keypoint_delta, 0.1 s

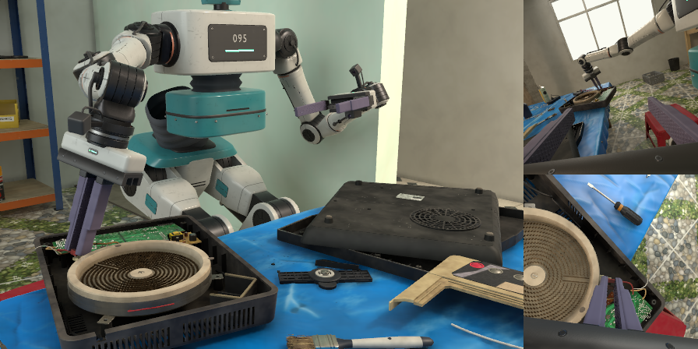R -286 307 790, -29 95 -11, -88 -22 43, 12. L 147 169 1383, -71 7 -70, -69 15 71, 128. Camera 376, 0 24 97, 100 0 0

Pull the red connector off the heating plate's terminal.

R512505503470490500490492489 L500500500
